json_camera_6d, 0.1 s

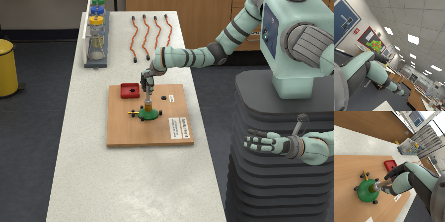R -72 -79 2139, -1 86 51, -53 -43 73, 16, tips 12 25 104, 20 54 105, 5 54 106. L 217 67 1469, -95 -25 19, 24 -20 95, 81, tips 13 10 103, 18 -89 104, 3 -89 105. Base. Camera 1145, 1 -86 -51
{"right": {"position": [-0.072, -0.079, 2.139], "rotation": [-0.846, 0.262, -0.465, -0.534, -0.435, 0.725], "gripper": 0.016, "thumb": [0.012, 0.025, 0.104], "index": [0.020, 0.054, 0.105], "middle": [0.005, 0.054, 0.106]}, "left": {"position": [0.217, 0.067, 1.469], "rotation": [0.203, -0.946, -0.254, 0.245, -0.202, 0.948], "gripper": 0.081, "thumb": [0.013, 0.010, 0.103], "index": [0.018, -0.089, 0.104], "middle": [0.003, -0.089, 0.105]}, "base": [0.000, 0.000, 0.000]}

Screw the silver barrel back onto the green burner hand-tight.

{"right": {"position": [-0.072, -0.080, 2.138], "rotation": [-0.685, 0.363, -0.632, -0.728, -0.356, 0.585], "gripper": 0.024, "thumb": [0.013, 0.021, 0.104], "index": [0.020, 0.058, 0.105], "middle": [0.005, 0.057, 0.105]}, "left": {"position": [0.217, 0.067, 1.469], "rotation": [0.203, -0.946, -0.253, 0.245, -0.201, 0.949], "gripper": 0.081, "thumb": [0.013, 0.010, 0.103], "index": [0.018, -0.089, 0.104], "middle": [0.003, -0.089, 0.105]}, "base": [0.000, 0.000, 0.000]}
